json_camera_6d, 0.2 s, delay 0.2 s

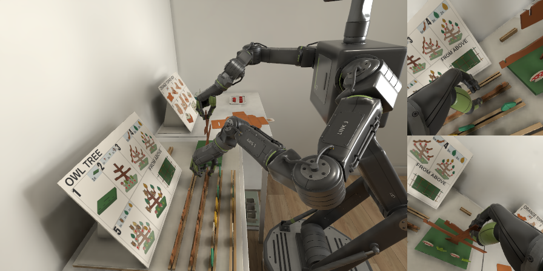R 9 -80 970, -2 90 44, -99 -8 12, 0, tips 14 39 123, 22 51 126, 5 52 125, -10 43 56, -22 42 51. L 5 134 834, 3 86 51, 99 4 -12, 18, tips 15 -30 124, 24 -63 125, 6 -63 125, -10 -40 66, -21 -39 59. Base. Camera 554, -7 -89 -44
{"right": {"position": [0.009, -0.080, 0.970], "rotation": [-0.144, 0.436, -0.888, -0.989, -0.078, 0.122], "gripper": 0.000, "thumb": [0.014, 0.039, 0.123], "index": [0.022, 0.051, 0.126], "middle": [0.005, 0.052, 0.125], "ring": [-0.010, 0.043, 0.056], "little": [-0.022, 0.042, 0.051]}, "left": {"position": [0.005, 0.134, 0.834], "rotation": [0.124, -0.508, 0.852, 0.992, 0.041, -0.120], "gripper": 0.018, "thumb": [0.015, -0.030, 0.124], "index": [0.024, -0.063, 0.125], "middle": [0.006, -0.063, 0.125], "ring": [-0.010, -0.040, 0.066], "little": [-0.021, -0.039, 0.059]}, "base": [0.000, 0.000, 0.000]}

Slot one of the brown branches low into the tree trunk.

{"right": {"position": [0.010, -0.077, 0.972], "rotation": [-0.145, 0.437, -0.888, -0.989, -0.074, 0.125], "gripper": 0.000, "thumb": [0.018, 0.061, 0.114], "index": [0.020, 0.038, 0.119], "middle": [0.005, 0.043, 0.120], "ring": [-0.010, 0.043, 0.056], "little": [-0.021, 0.042, 0.051]}, "left": {"position": [0.006, 0.161, 0.846], "rotation": [0.123, -0.508, 0.853, 0.992, 0.041, -0.119], "gripper": 0.011, "thumb": [0.016, -0.037, 0.122], "index": [0.023, -0.060, 0.124], "middle": [0.006, -0.059, 0.124], "ring": [-0.010, -0.040, 0.064], "little": [-0.021, -0.039, 0.058]}, "base": [0.000, 0.000, 0.000]}
